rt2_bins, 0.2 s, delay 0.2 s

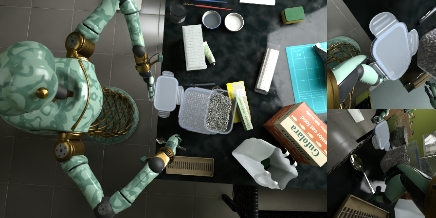R 448 -156 44, 34 -20 -92, 28 96 -10, 9, tips 14 24 90, 14 55 92, 6 37 62. L 332 55 24, 25 -97 0, -2 -1 100, 0, tips 7 -37 103, 18 -42 101, 3 -48 106. Camera 400 -117 1083, -2 11 -99, 100 6 -1

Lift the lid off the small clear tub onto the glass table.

0 128 128 128 128 128 128 225 128 128 128 128 128 128 128 128 128 127 128 128 128 128 129 255 128 130 130 128 127 129 128 127 129
